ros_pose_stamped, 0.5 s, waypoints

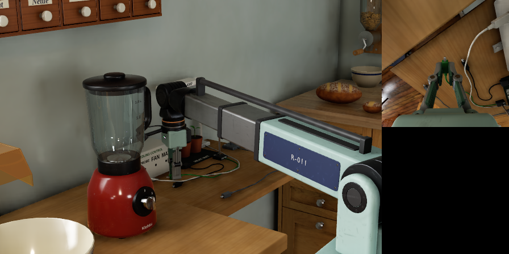R 737 -210 46, 0 -1 -100, 86 -51 0, 12. Camera -327 1039 645, 60 -75 -27, -78 -62 -2
pose: {position: {x: 0.7369, y: -0.2103, z: 0.0460}, orientation: {x: 0.870, y: 0.494, z: -0.002, w: 0.002}}
gripper: {position: 0.0118}

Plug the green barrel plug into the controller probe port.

pose: {position: {x: 0.7990, y: -0.2319, z: 0.0493}, orientation: {x: 0.982, y: 0.188, z: 0.000, w: 0.000}}
gripper: {position: 0.0000}
